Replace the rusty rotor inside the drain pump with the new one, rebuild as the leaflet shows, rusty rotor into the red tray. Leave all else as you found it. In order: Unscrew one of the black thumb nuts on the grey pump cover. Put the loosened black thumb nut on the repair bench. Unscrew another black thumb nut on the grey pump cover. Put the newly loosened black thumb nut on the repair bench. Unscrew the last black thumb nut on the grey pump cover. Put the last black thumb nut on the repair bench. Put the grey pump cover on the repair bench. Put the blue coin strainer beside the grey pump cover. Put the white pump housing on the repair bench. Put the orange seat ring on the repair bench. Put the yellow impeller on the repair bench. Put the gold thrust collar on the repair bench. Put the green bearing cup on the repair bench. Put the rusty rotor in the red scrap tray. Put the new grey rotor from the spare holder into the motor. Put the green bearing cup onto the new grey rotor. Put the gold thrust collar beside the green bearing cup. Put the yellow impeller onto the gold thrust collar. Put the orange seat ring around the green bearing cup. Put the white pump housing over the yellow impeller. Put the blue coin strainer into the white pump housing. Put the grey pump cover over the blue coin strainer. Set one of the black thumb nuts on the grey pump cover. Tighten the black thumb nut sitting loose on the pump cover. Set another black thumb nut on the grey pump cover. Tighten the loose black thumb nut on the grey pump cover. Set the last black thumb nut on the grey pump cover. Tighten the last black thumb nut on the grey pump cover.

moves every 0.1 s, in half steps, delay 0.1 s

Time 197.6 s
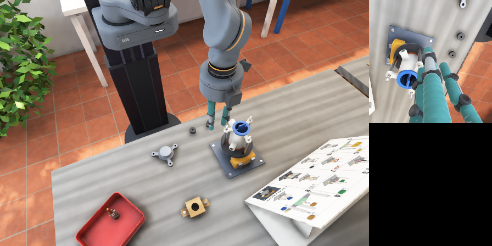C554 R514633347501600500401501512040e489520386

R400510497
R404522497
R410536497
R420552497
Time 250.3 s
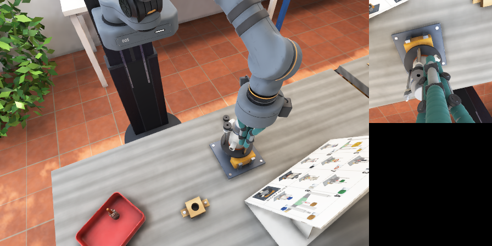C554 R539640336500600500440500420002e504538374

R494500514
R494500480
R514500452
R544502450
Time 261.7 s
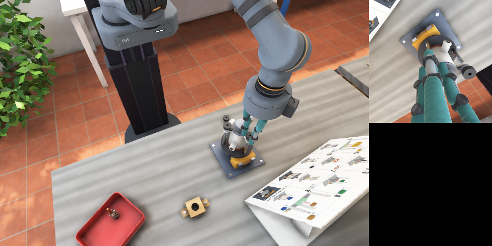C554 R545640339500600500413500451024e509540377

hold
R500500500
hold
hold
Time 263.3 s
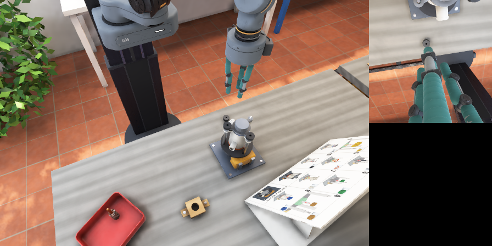C554 R537636384500600499454499411033e503517404

R496576524502484500500
R500592508502492500500
R500596502
R500596498
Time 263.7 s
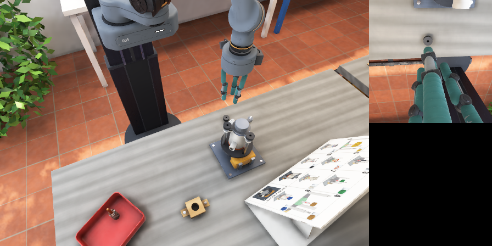C554 R536654386499600500459500409033e514527399

R500588498
R502574498
R500548498
R500520500
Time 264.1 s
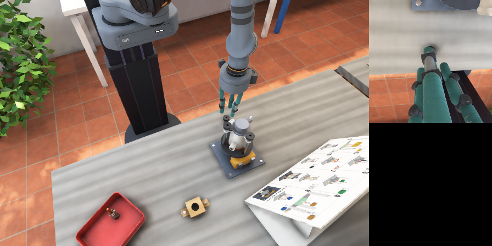C554 R536670385499600500459500409033e522539394

R500502500
hold
hold
hold
hold
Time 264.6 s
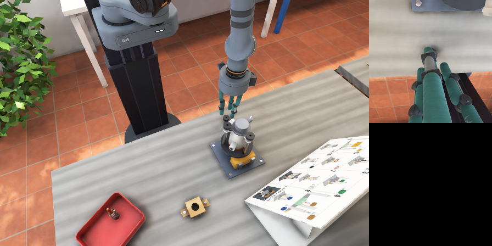C554 R536670385500600500459500409033e522539393

R498500498
hold
R498500498
hold
hold
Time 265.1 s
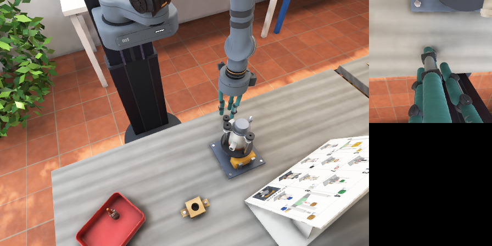C554 R536670385500600500459500409033e522539393

R500524500
R500544500
R500544500
R500532500
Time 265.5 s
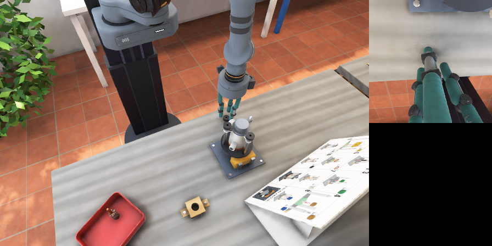C554 R536677385500600500459500409033e525546391

R500516500
hold
R500500500
R500500500500500500482
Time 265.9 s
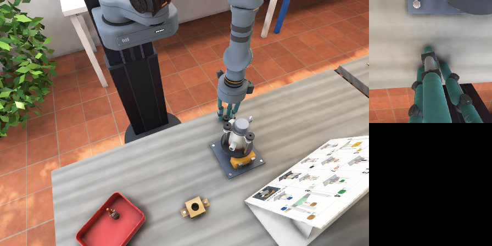C554 R536680385500600500459500409033e526548391

hold
hold
hold
hold
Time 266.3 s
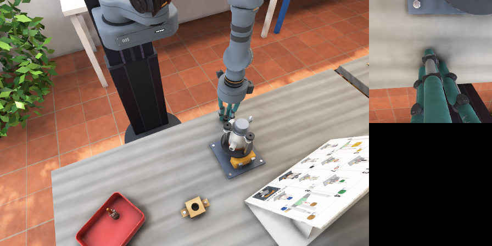C554 R536680385500600500459500409024e526548391

hold
hold
hold
R500494500
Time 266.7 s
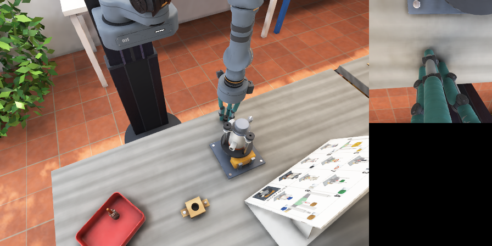C554 R536680385500600500459500409024e526548391

R500466500
R500434500
R500408498
R500396496
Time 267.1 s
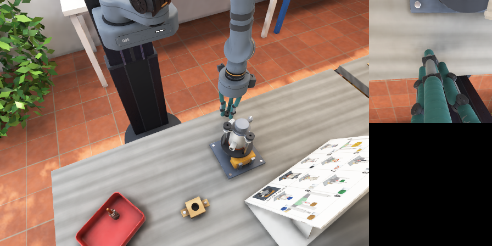C554 R536663385501600499459500409024e520536394

R502394494
R504394488
R508396480
R512400472
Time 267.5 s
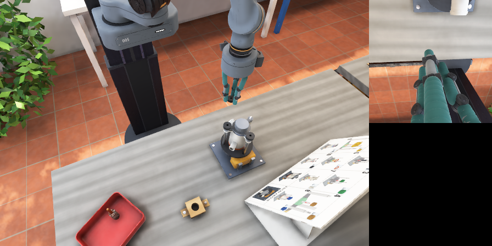C554 R537643382501600500459500409024e507521401

R522412454
R529428436
R537460416
R541490408
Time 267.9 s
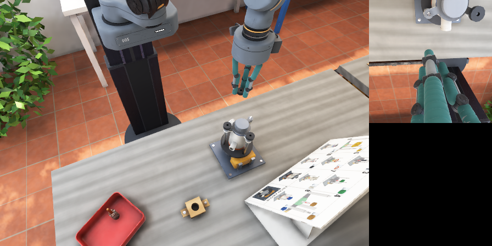C554 R543627369500600501459500409024e503520397

R533510422
R524516446
R512510472
hold
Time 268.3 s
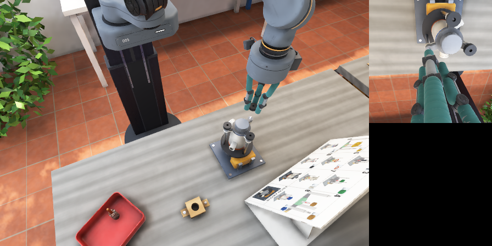C554 R549629357500600501459501409024e507528389

hold
hold
R502520500
R502538500
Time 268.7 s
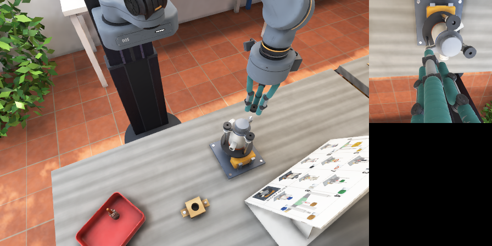C554 R549631357500600500459500409024e508529389

R502538500
R500528500
R500522500
R500516500
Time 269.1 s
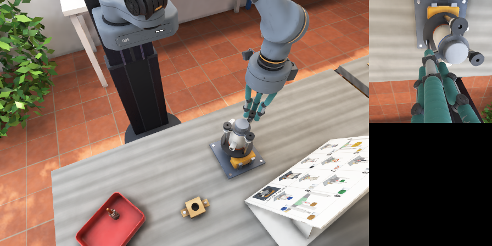C554 R549638357500600500459500409024e510532387

R500508500
hold
hold
hold
R500502500500546500500
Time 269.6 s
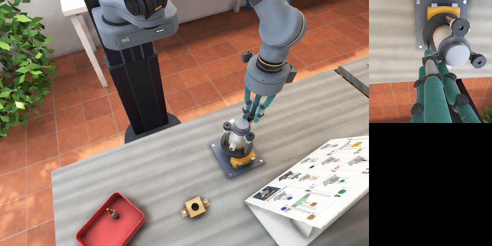C554 R549639357500600500459500409024e510532387

R500502500500592500500
R500502500500606500500
R500502500498598500510
R500502500498560500509
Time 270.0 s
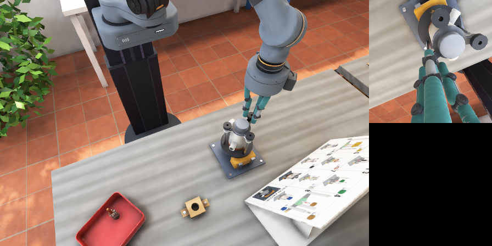C554 R549639357500600500409500459024e511532388

R502502500500522500500
R500500500
R500498500500496500500
R500490500498482500500
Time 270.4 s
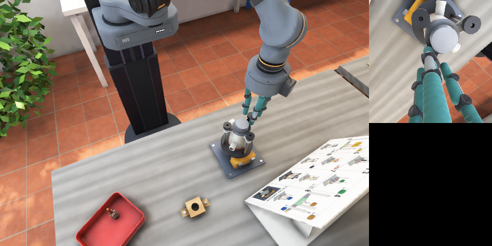C554 R549639357500600500405500468033e511532388

R500482500500468500500e498492510
R500478500500462500500
R498482500500462500480
R484490504500464500500
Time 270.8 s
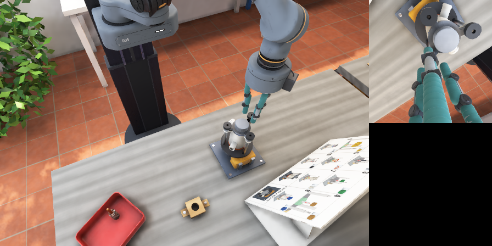C554 R549635357500600500415500447032e510530390

R470498510500466500500
R470500512500478500500
R474502512
R486504506
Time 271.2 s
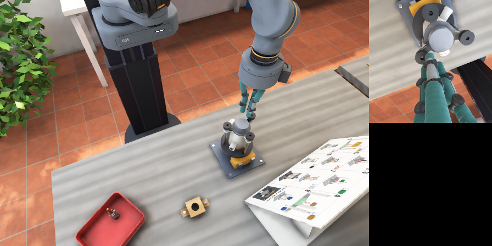C554 R543635359500600499428500431013e506526391

hold
hold
R500500500500500500488
hold
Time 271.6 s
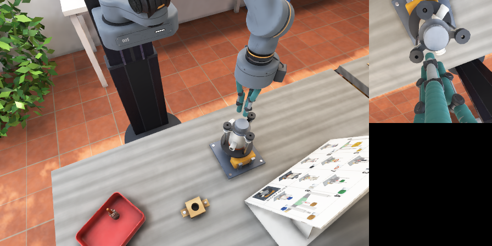C554 R542635359500600500428500431013e506526391

hold
hold
hold
hold
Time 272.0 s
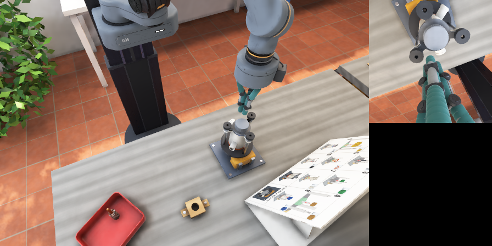C554 R542635359500600500428500431003e506526391

R500506500
R500520500
R504524500
R508516496
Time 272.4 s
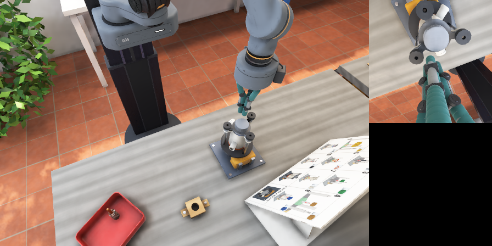C554 R542638359500600500427500431002e508528390

R512506504500500500500
R514500522
R526500530
R540500522
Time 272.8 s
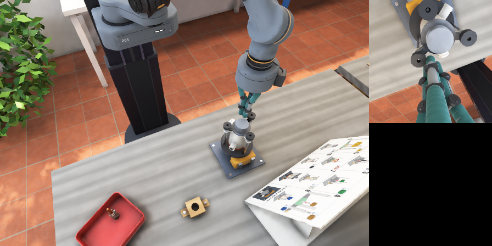C554 R544639362500600500427500432002e510528391

R544500502
R538500480
R530500470
R524500466
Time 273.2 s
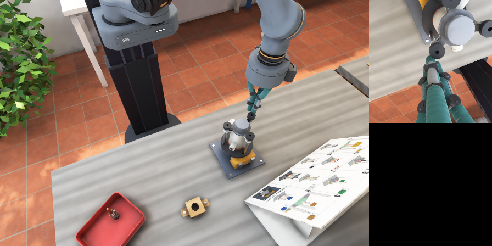C554 R552639362500600500428499431002e514533391

R516500466
R502500458
R484500460
R466500470
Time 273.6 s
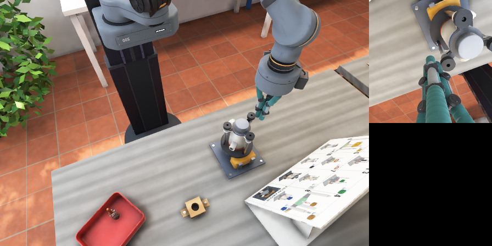C554 R556639355500600500428500431002e514536386

R474500484
R506500494
R534502512
R540504546
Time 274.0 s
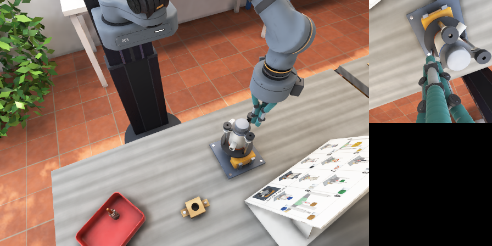C554 R554639351500600500427500431002e515538385

R513500568
R467496574
R436498551
R424500507
